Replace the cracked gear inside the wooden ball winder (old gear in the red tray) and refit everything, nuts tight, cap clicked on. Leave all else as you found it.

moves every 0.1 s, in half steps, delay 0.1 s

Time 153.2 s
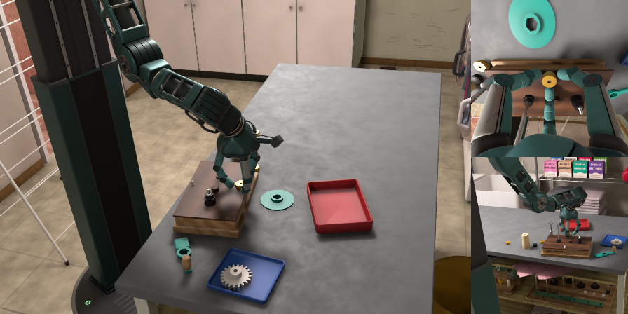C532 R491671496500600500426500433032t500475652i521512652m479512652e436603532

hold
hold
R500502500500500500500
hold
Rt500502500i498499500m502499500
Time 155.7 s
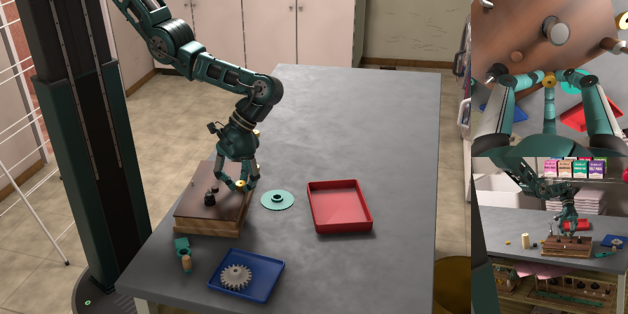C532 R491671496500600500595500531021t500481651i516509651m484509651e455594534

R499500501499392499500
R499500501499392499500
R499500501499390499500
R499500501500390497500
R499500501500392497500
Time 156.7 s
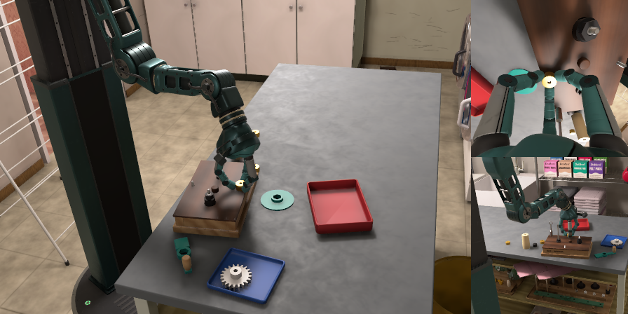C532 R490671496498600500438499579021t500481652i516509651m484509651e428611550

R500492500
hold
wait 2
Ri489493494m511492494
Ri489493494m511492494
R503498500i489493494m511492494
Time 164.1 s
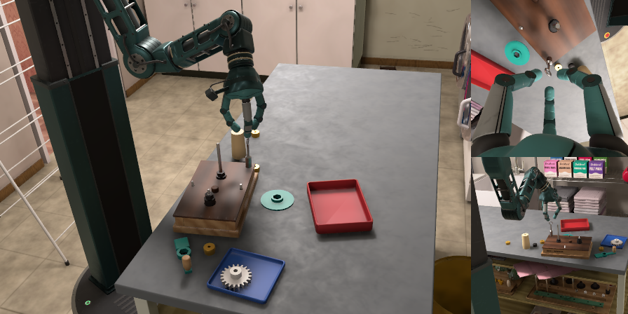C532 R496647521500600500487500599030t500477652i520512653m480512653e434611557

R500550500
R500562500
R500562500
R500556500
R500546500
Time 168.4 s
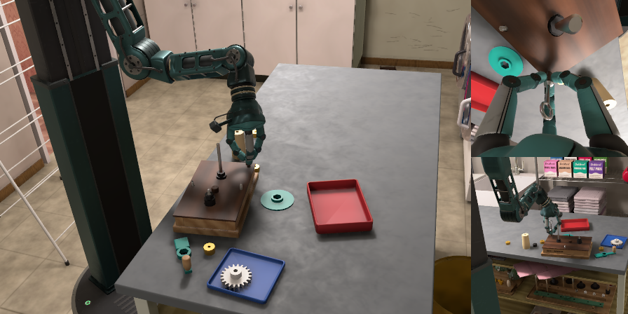C532 R496668521500600500487500599010t500485652i511506652m489506652e430612558

hold
R500474500
R499452504500498500500
R493438524501488499500
R487444551501478501500t500515492i481488487m520488487
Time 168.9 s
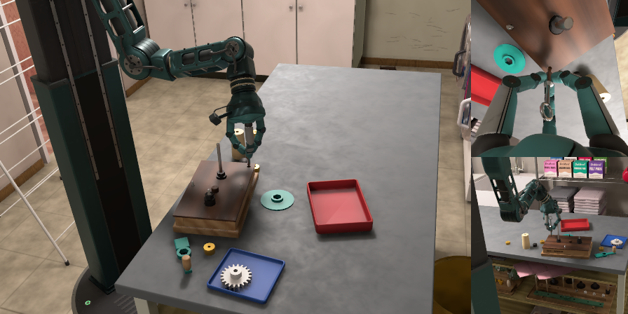C532 R496661521500600500485500599010t500486652i511506652m489506652e431612558

R485456574501472501500t500513493i484490489m517489489
R483468587500470500500t500515492i481489488m519488487
R483476589500470500500t500517491i479487486m521486485
R483482587501472501500t500518490i478487484m522486484
R485492577501474501500m522486484
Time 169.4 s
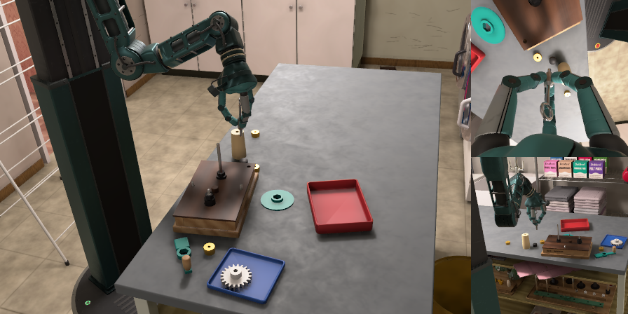C532 R492651542500600499460501592010t500486652i511506652m489506652e423614563

R486502567501478501500m522486484
R490512548501482501500t500515492i481488488m519487487
R494520533503486500500t500512494i485490491m516490490
R499518516m516489490
R499512504i485490490m516489490
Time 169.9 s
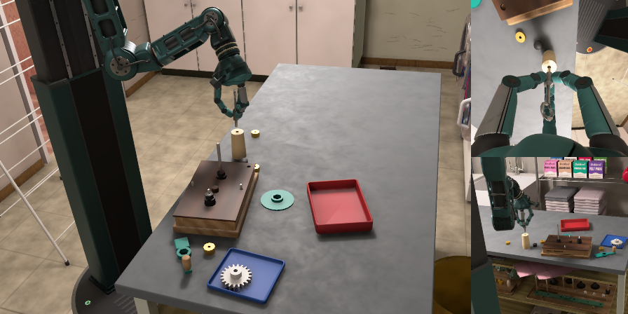C532 R489653556500600500445500584010t500485652i511506652m489506652e416614566

R500506500i484490490m516489490
Ri485490490m516489490
Ri485490490m516489490
Ri485490490m516489490
R500500500i485490491m516489490
R500504500499500499500i485490491m516489490
R500508500497500497500i485490491m516489490
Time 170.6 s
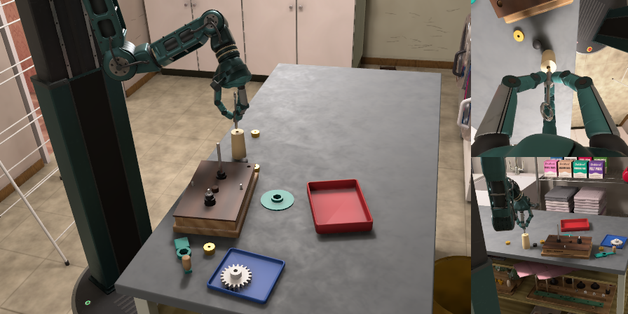C532 R489655556500600501445499584010t500485652i511506652m489506652e416615566

R500512500i485490490m516489490
R500514500i485490490m516489490
R500514500i485490490m516489490
R500510500i485490491m516489490
Ri485490491m516489490
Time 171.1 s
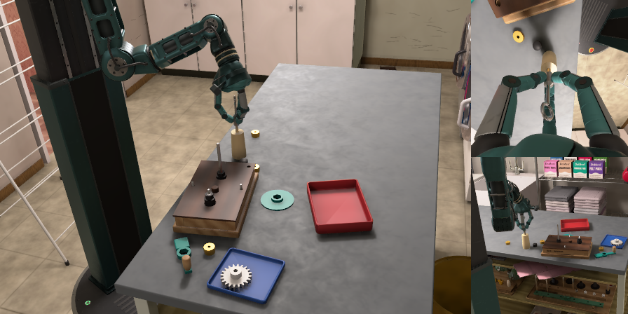C532 R489658556501600500445501584010t500485652i511506652m489506652e414615566

Ri485490491m516489490
Ri485490490m516489490
Ri485490490m516489490
Ri485490490m516489490
R500506500i485490491m516489490
R500514500i485490491m516489490
R499520499i485490491m516489490
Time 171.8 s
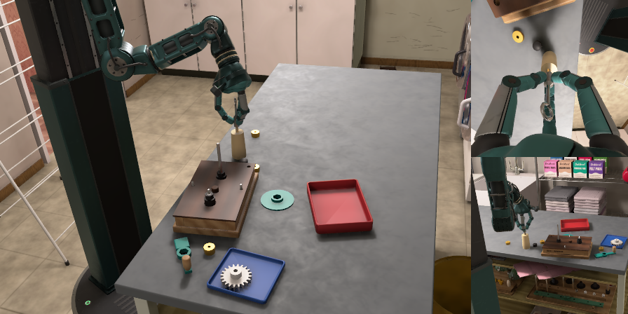C532 R489659556501600500445501584010t500485652i511506652m489506652e414615565

R500518500i485490490m516489490
R500514500i485490490m516489490
R500510500i485490490m515489490
Ri485490491m515489490
Ri485490491m515489490
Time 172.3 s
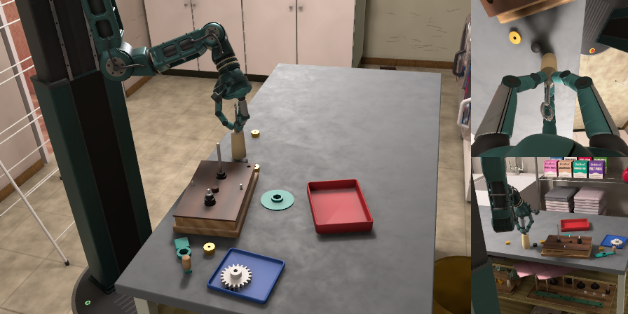C532 R489663556501600499445501584010t500485652i511506652m489506652e413615565

Rt500515492i483488488m518487488
Rt500513494i485490490m515489490
Rt500510495i488492493m512491493
Rt500503499i496497498m504497498
Rt500499500i501500500m499500500
Rt500499500i501501500
Rt500498500i501501500m499501500
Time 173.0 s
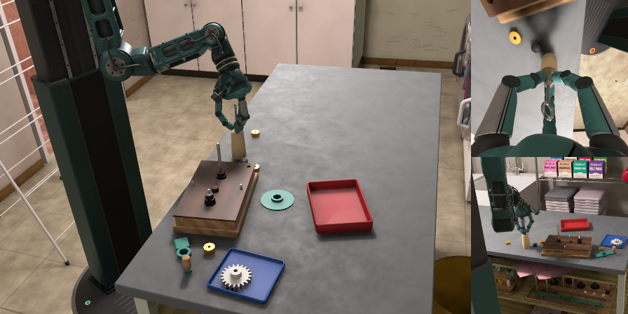C532 R489663556501600499445501584012t500484652i512507652m488507653e413615565

Rt500498500i502501500m498501500
Rt500494500i506504500m494504500
Rt500493500i508505500m492504500
Rt500495500
hold
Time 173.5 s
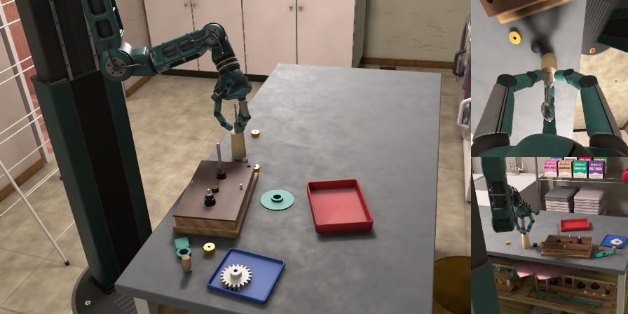C532 R489663556501600500445501584025t500478652i517510652m483510653e413615565

hold
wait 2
R500498500
R500496500
hold
hold
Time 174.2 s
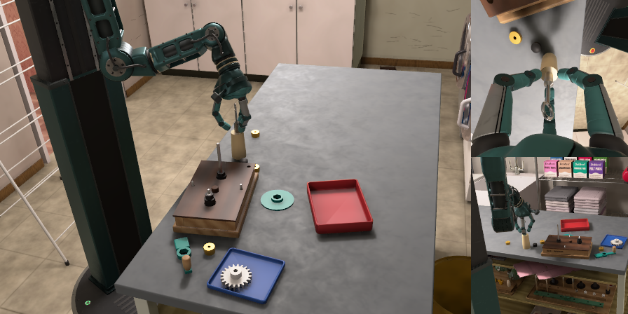C532 R489663556501600499445501584032t500476652i521512653m479512653e413615565

hold
R500484500i499500500
R500464500
R500444500
R500430500
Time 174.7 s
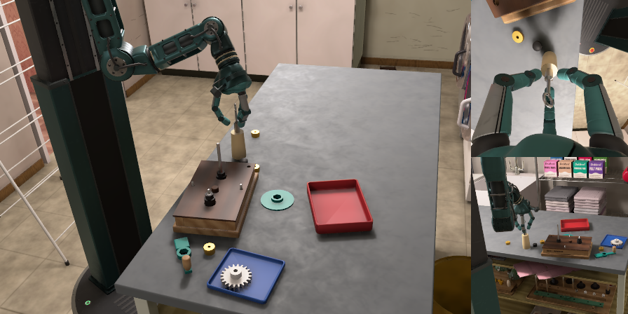C532 R489657556501600499445501584031t500476652i521512653m479512653e414615565

R500422500
R500422494
R492436465500504500500
R484456432500508500500
R477480409501510501500
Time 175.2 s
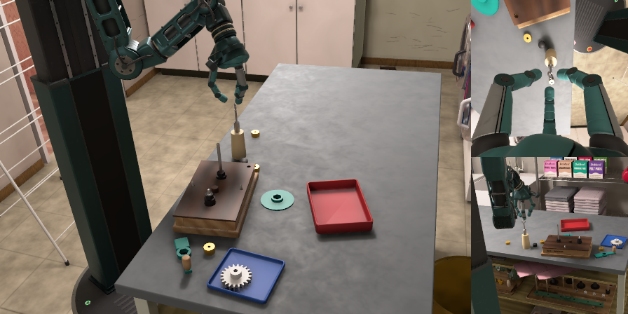C532 R488639551502600499447501585031t500476652i520512653m479512653e420614566

R477498397500510503500
R475508393499512501500
R475512396500512500500
R475514396500510500500
R477516397497510500500
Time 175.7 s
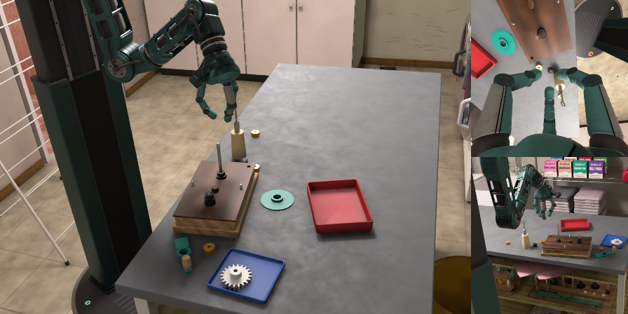C532 R481639524501600501456499590031t500476652i520512653m479512653e420614561

R477524400497510500500
R477536406499510501500
R480556420499510501500
R486574439497510500500
R492578462499510499500
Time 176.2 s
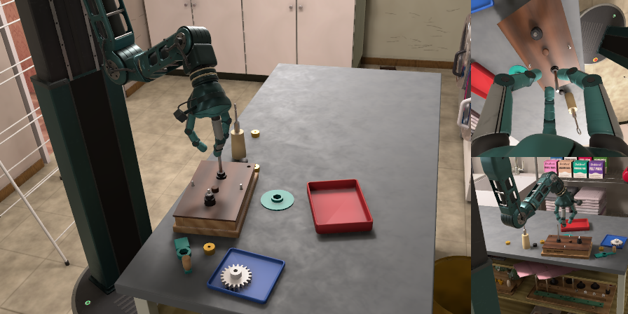C532 R476649500500600501464499593031t500476652i520512653m479512653e421613555

R495572482500508500500
R498558493499506501500
R500542497497504500500
R500524500
hold
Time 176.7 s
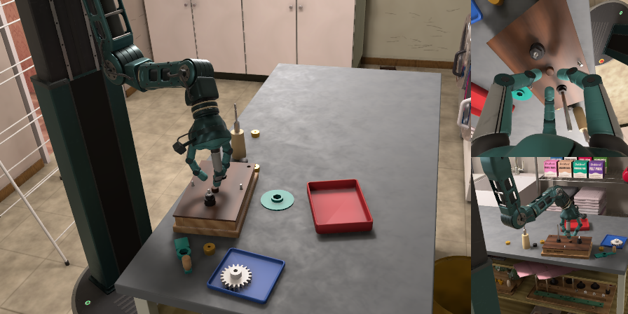C532 R475665496500600500470500595031t500476652i520512653m479512653e420613555

hold
hold
R500510500
R500520500500502500500
R500524500
R500522500
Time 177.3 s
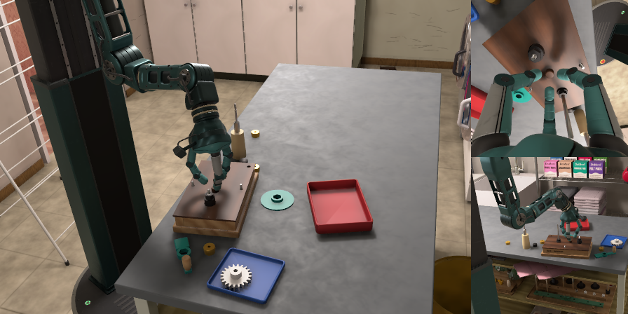C532 R475667496500600500470500595031t500476652i520512653m479512653e419614555

R500518500
R500514500
hold
hold
hold
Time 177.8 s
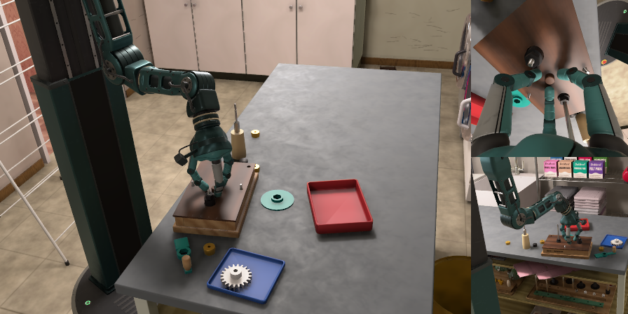C532 R475672496500600500470500596031t500476652i520512653m479512653e419614555

Rt500504500i495497500m505497500
hold
Rt500504500i495497500m505497500
Rt500504501i495497500m505497500
Rt500504501i495497500m505497500
Rt500505500i495497500m505497500
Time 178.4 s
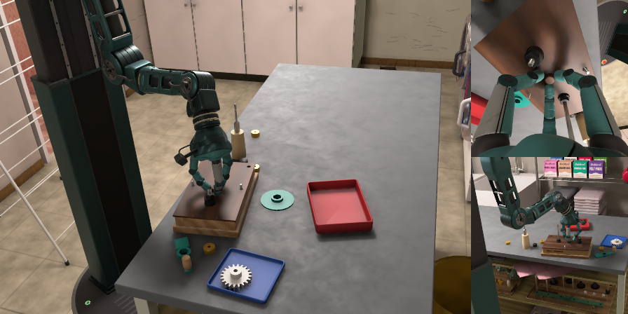C532 R475672496500600500470500596020t500481652i515509653m485509653e419614555

Rt500506499i500500499m503498499
Rt500504499m501500499
Rt500510495i486492492m514492492
Rt500517490i475485484m524486484
Rt500517490i475486484m525486483
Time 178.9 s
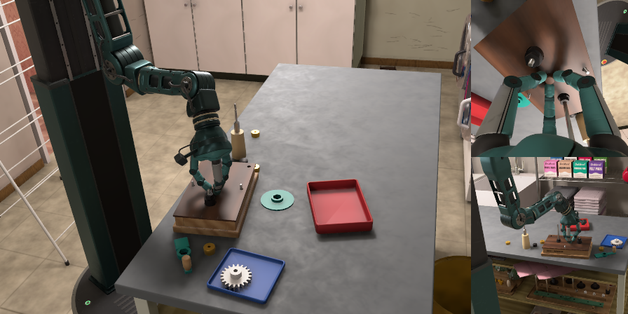C532 R475672496500600500470500596013t500486653i513508652m487507653e419614555

hold
Rt500517490
Ri476486484m525486483
Rt500518490i475486483m526486482
hold
Rt500519489i474486482m527485481
Ri473485482
Rt500520489m528485480
Rt500520488i472485480m528485479
Rt500521488i472485480m529484479
R500488500t500521487i471484479m530484478
R500468500t500522487i471484478m530484477
R500440500i470484478m531483477
R500414500t500523486i469483476m532483475
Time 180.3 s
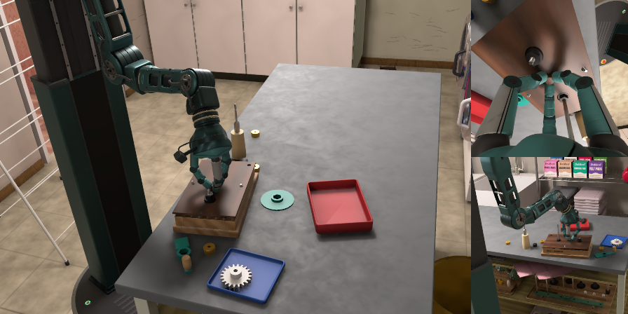C532 R475669496500600500470500596010t500487652i512507652m488507652e419614555

R500398500i469483476m532483475
R500392500i469483476m532483475
R509398505501496501500
R527410515501490501500i469483476m532483475
R550440532501486501500i469484476m532483475
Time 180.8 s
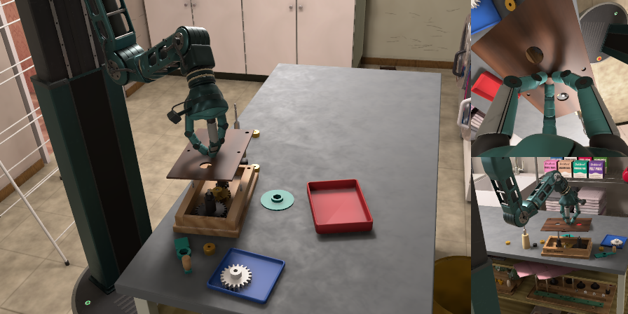C532 R475643496500600499470501595010t500487652i512507652m488507652e423612552

R572482547501484501500i469484476m532483475
R583516555501482501500i469484476m532483475
R587534556501482499500i469484476m532483475
R585542556501484499500i468484476m532483475
R585544553500484497500i468484476m532483475
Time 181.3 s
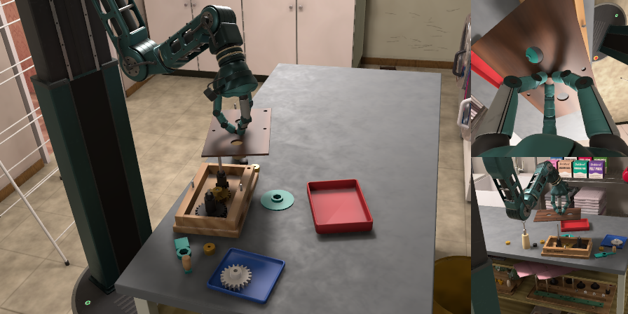C532 R494640508499600500456500590010t500487652i512507652m488507652e433610552

R583544552499484499500i468484476m532483475
R583542552500484500500i468484476m533483474
R582544556501482499500i468484476m533483474
R580546558501482499500i468484476m533483474
R569554558500484497500i468484476m533483474
